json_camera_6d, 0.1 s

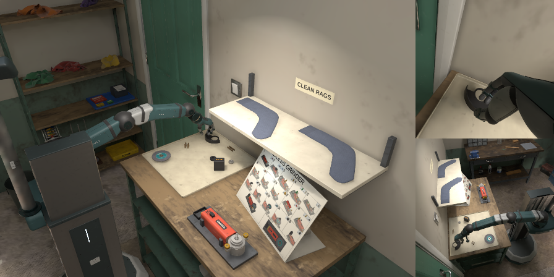R -15 -34 2059, -5 72 69, 95 -18 26, 20, tips 15 29 124, 21 63 125, 4 65 125. Base. Camera 1139, -2 -84 -54
{"arm": {"position": [-0.015, -0.034, 2.059], "rotation": [-0.314, -0.666, 0.676, 0.948, -0.179, 0.264], "gripper": 0.020, "thumb": [0.015, 0.029, 0.124], "index": [0.021, 0.063, 0.125], "middle": [0.004, 0.065, 0.125]}, "base": [0.000, 0.000, 0.000]}

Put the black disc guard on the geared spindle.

{"arm": {"position": [-0.014, -0.035, 2.061], "rotation": [-0.312, -0.672, 0.672, 0.949, -0.181, 0.259], "gripper": 0.016, "thumb": [0.015, 0.030, 0.124], "index": [0.021, 0.062, 0.125], "middle": [0.004, 0.064, 0.125]}, "base": [0.000, 0.000, 0.000]}
